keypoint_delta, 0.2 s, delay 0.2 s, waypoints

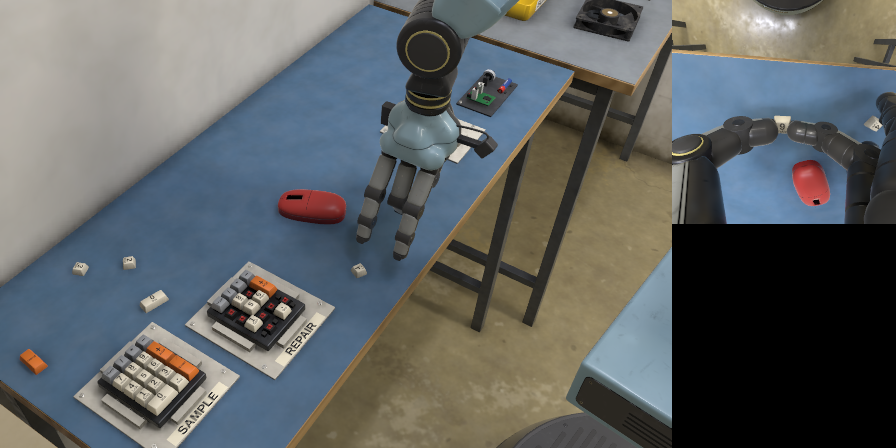R 126 729 773, 0 100 -1, -53 -1 -85, 8, tips 0 -18 158, 30 102 173, 0 13 160, -30 102 173. Base. Camera 780, 1 71 70, 100 -1 0

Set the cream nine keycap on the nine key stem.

R455486469503499486496499518t500502499i500499500m500495497r500500500 B500500500
